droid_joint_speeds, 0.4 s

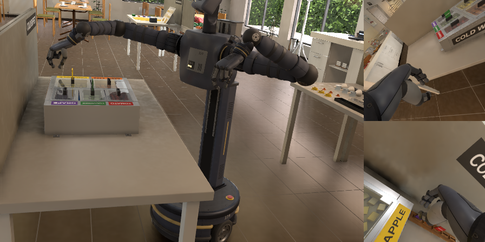R joints 105 58 -102 84 60 -68 62, 660 -428 155, 10 -6 -99, 86 -49 12, 14, tips 15 33 124, 23 62 125, 6 62 125, -10 40 66, -22 39 59. L joints 104 99 -71 129 99 -80 17, 370 371 220, 0 -1 -100, -96 26 0, 24, tips 15 -27 124, 23 -67 126, 7 -66 126, -10 -40 66, -21 -39 59. Torso joints 594. Base. Camera 1509 1255 576, -68 -65 -34, -71 70 9

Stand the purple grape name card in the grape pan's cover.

[-0.20, 0.21, -0.19, -0.19, -0.06, 0.54, -0.12, 0.86, 0.000, 0.000, 0.000, 0.000, 0.000, 0.000, 0.000, 0.000, 0.000, 0.000, 0.000, 0.000, 0.000, 0.000, 0.000, -0.03, 0.01, 0.01, 0.00, 0.00, 0.02, -0.01, 0.75, 0.000, 0.000, 0.000, 0.000, 0.000, 0.000, 0.000, 0.000, 0.000, 0.000, 0.000, 0.000, 0.000, 0.000, 0.000, 0.005, 0.000, 0.000, 0.000]
